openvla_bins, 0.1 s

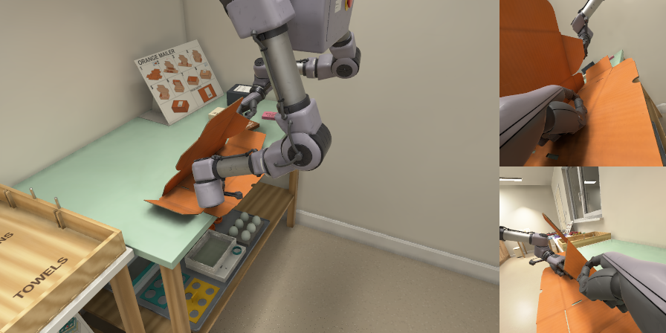R 2 -148 1317, 17 96 -23, -92 7 -38, 0, tips 33 78 94, 26 108 122, 5 41 64, -11 37 59, -27 36 54. L -107 81 1197, -2 51 86, 9 86 -51, 0, tips 32 -81 91, 26 -109 121, 5 -40 64, -11 -38 59, -27 -36 54. Base. Camera 1430, -1 -84 -53

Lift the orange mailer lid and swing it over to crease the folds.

134 135 128 128 128 128 0 128 128 128 128 128 128 128 128 128 128 128 128 128 128 128 128 128 128 128 128 128 0 128 128 128 128 128 128 128 128 128 128 128 128 128 128 128 128 128 128
